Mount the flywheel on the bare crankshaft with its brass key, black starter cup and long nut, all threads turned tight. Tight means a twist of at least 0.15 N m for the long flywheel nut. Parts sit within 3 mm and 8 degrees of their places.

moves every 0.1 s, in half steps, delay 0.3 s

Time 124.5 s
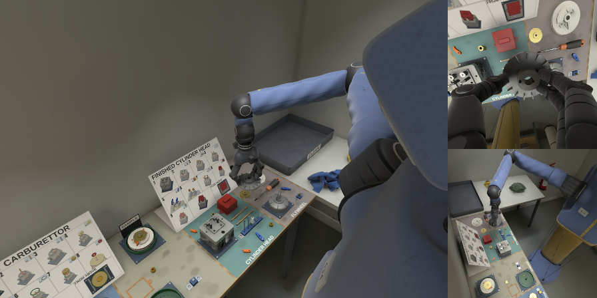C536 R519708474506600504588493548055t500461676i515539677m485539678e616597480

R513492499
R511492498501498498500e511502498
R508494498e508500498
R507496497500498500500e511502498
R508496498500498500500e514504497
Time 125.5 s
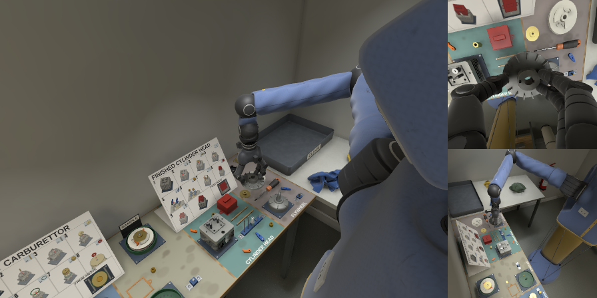C536 R523707475507600504586492550055t500461676i515539677m485539678e621599478

R509496497500498500500
R511496498
R511494498502498501500
R511494498
R509494497500498500500
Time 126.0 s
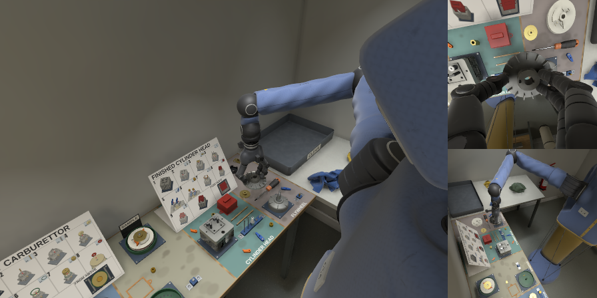C536 R525707475507600504585492552055t500461676i515539677m485539678e623600477

R508494498
R508496498501498498500
R508494498
R511494498500498500500
R538494497500492500500
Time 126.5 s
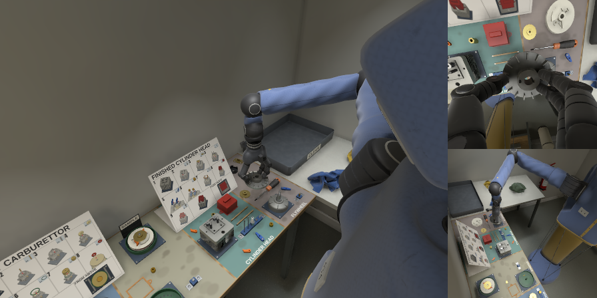C536 R528707475506600504584492553055t500461676i515539677m485539678e626600476

R580492499500484500500
R607488495501482498500
R613488490503482499500
R609490482503482499500
R608490476500484500500
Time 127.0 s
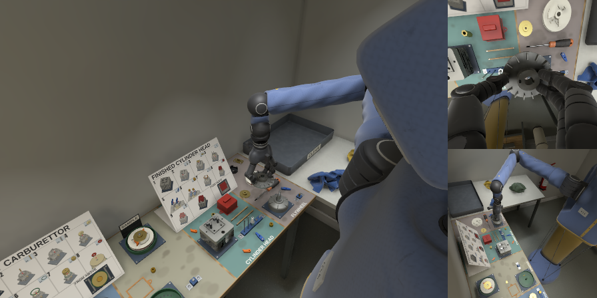C536 R537707476507600504581492559055t500461676i515539677m485539678e636600471

R582514478498490499500
R546554485499496497500
R516576494
R503578499
R498564499
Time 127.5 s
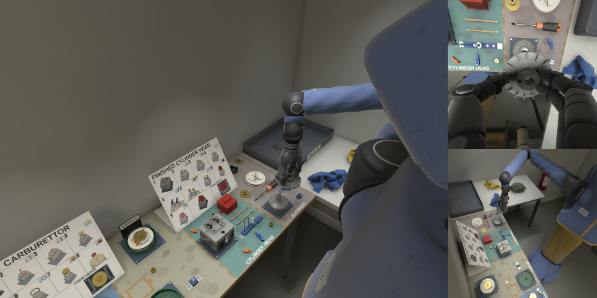C536 R566706472505600506571492570055t500461676i515539677m485539678e663598453

R499546497
R501524496
R501506496
Re495472504
Re495472504
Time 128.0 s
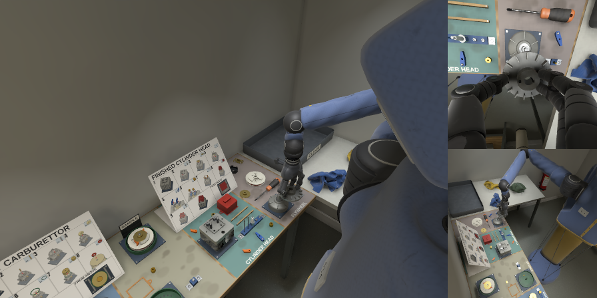C536 R568726472507600506571491570055t500461676i515539677m485539678e659597456

R499494497
Re496478502
Re492478504
hold
hold
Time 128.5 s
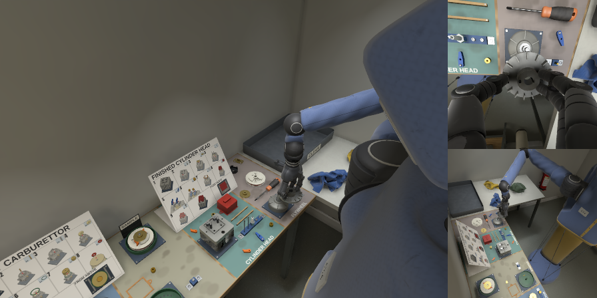C536 R568727471507600506571491570055t500461676i515539677m485539678e659596457

R484494513
R467496531
R457500539
R458502537
R470508526e471512521
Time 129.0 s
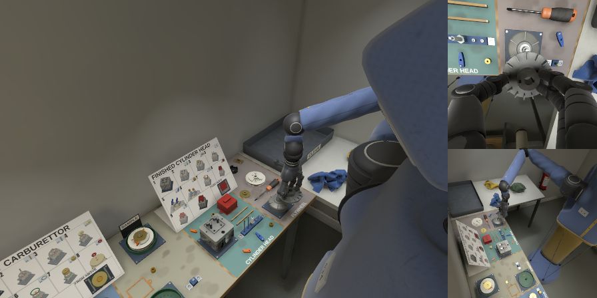C536 R567727473506600506571491570055t500461676i515539677m485539678e656593459

R488516511
R497518501
R502516497
R502514497
R499512497
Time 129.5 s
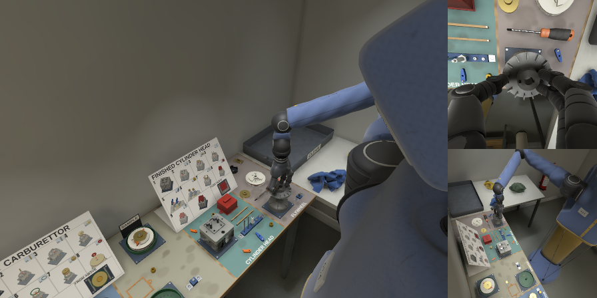C536 R558730481507600506571491570055t500461676i515539677m485539678e647595465

R499506497
hold
hold
hold
hold
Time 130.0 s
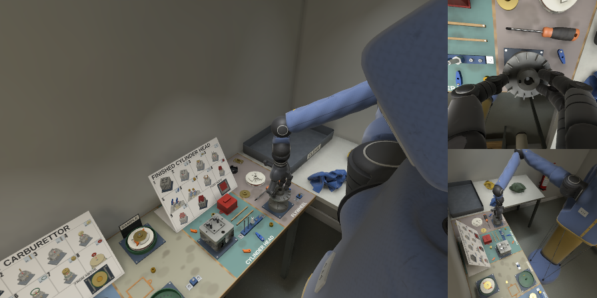C536 R558735481507600506571491570055t500461676i515539677m485539678e645595466

hold
R499494497
hold
R501494496
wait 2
R501496496
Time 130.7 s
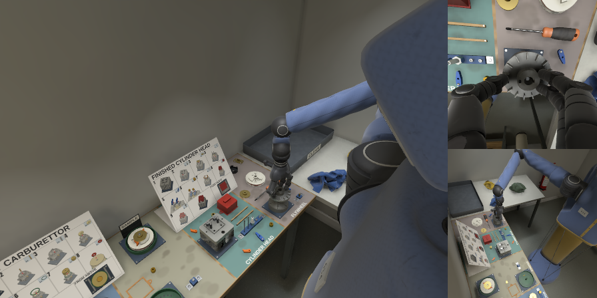C536 R558735481506600506571491570055t500461676i515539677m485539678e645595466

R501500496
R502502497
R501502498
R501502498
R502502497
R502500497
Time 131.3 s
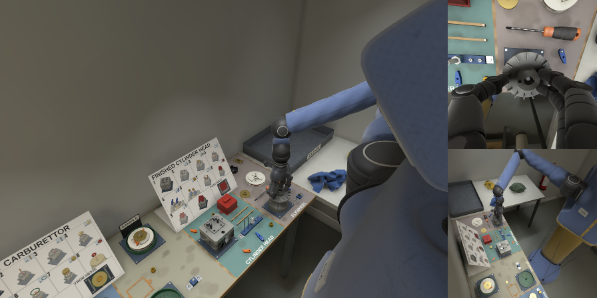C536 R558736481507600506571491570055t500461676i515539677m485539678e645595466

hold
hold
R502508497
R502520497
R499518497
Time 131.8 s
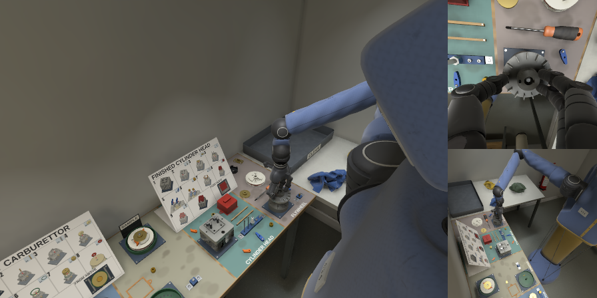C536 R558737481506600506571491570055t500461676i515539677m485539678e644596467

R501510496
R501506496
R502504497
hold
hold
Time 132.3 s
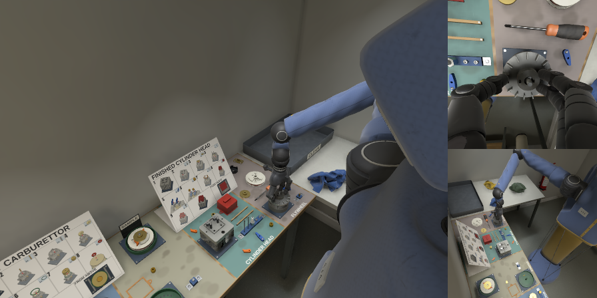C536 R558742481507600506571491570055t500461676i515539677m485539678e642596468

R502498497t500517496i500488498m500488498
Rt500506499i500496499m500496499
Rt500499500i500501500m500501500
Rt500498500i500502500m500502500
Rt500498500i500502500m500502500
Rt500498500
Ri500502500
Rt500498500i500503500m500502500
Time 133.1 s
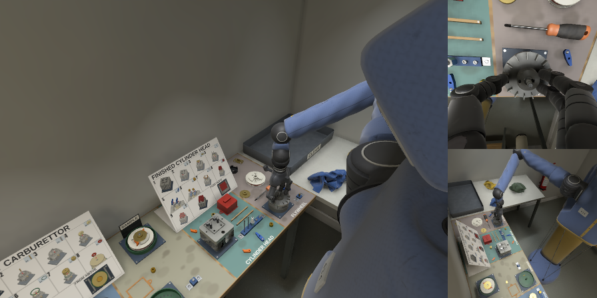C536 R558743481507600506571491570057t500460676i515540677m485540677e641596468

Rm500503500
Rt500497500
Ri500504501
R499492497m500504501
R501468496t500496501e516500491
R504440498499504502500e534498482
R515432506498526503500i500499500m500499500e546498471
R532442514496548507500i500498500
R540464520494560508500t500501500
R545482523493566507500
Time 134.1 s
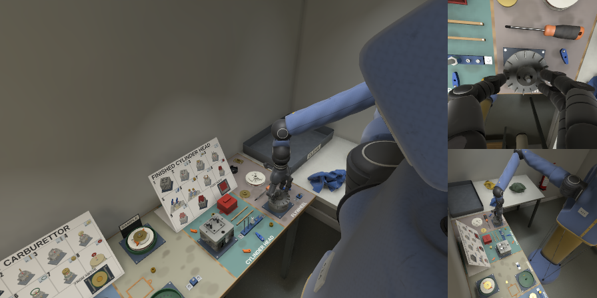C536 R558737481506600506571491569064t500457676i515544678m485544678e645596466

R542492524493568507500e539504471
R540496522493568507500e539510468
R540498520492566504500e531506475
R538498519491566503500e525504481
R536502517489568502500e520508485
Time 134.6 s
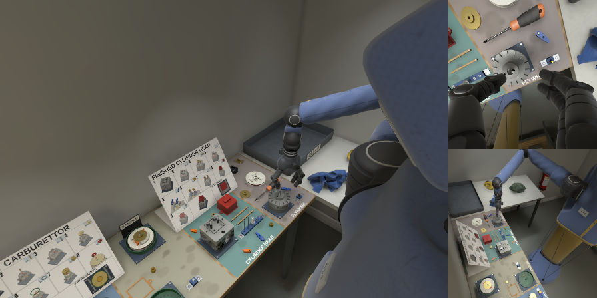C536 R568728487501600499598499521063t500457677i515542678m485542678e659595457

R536508517489566502500e518512483
R534514518487566501500e512514489
R532520517488566499500e507514493
R529524515487566498500e503518499
R527528514485566497500e498520499
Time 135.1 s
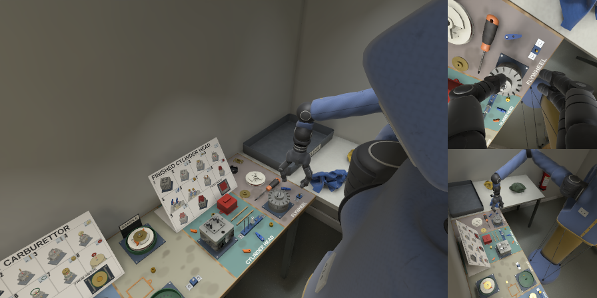C536 R579729492495599491591501458063t500457677i515542678m485542678e667597450

R524534511486562495500e496522502
R518536510488556497500e492516504
R515538506488548497500e490524508
R508530506489542498500e487518513
R506532499492532497500
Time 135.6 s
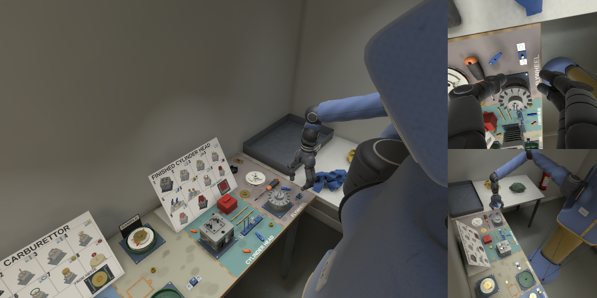C536 R586737497488598483549491413063t500457677i515542678m485542678e668601449

R503522499495522497500
R500510500
R499502497500502500500
hold
hold
